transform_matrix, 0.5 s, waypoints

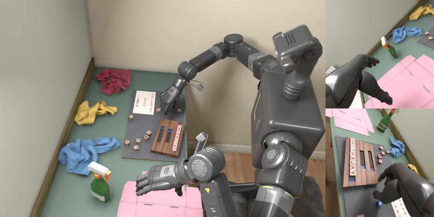R 438 -180 71, 1 1 -100, 56 83 1, 15, tips 15 26 124, 15 68 125, 6 44 74, -10 40 66, -22 40 59. L 376 349 276, 0 0 -100, -100 0 0, 96, tips 15 12 123, 21 -106 124, 4 -106 125, -13 -107 122, -28 -104 102. Base. Camera 337 762 1014, 10 -71 -70, -97 -22 8
right matrix: -0.826 0.564 0.010 0.438 0.564 0.826 0.010 -0.180 -0.003 0.014 -1.000 0.071; gripper: 0.015; thumb: 0.015 0.026 0.124; index: 0.015 0.068 0.125; middle: 0.006 0.044 0.074; ring: -0.010 0.040 0.066; little: -0.022 0.040 0.059
left matrix: 0.000 -1.000 -0.001 0.376 -1.000 0.000 -0.002 0.349 0.002 0.001 -1.000 0.276; gripper: 0.096; thumb: 0.015 0.012 0.123; index: 0.021 -0.106 0.124; middle: 0.004 -0.106 0.125; ring: -0.013 -0.107 0.122; little: -0.028 -0.104 0.102
base: 0.000 0.000 0.000

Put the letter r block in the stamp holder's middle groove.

right matrix: -0.992 -0.127 0.003 0.489 -0.127 0.992 0.005 -0.216 -0.003 0.005 -1.000 0.065; little: -0.021 0.040 0.059
left matrix: 0.000 -1.000 -0.002 0.377 -1.000 0.000 -0.001 0.350 0.001 0.002 -1.000 0.276
